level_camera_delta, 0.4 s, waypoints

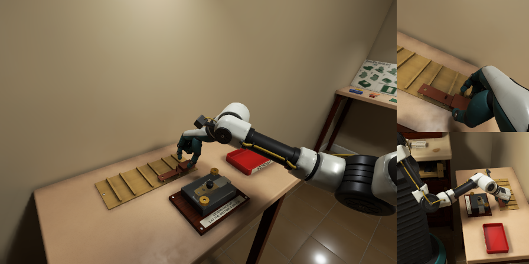R -7 399 545, -25 95 -17, -63 -3 78, 22, tips 14 21 124, 15 73 126, 6 44 74, -10 40 66, -21 39 59. Base. Camera 1313, 4 47 88, 100 -9 0

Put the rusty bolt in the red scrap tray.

R499513499500500500501t500499500i500500500m500500500r500501500l500500500 B500500500
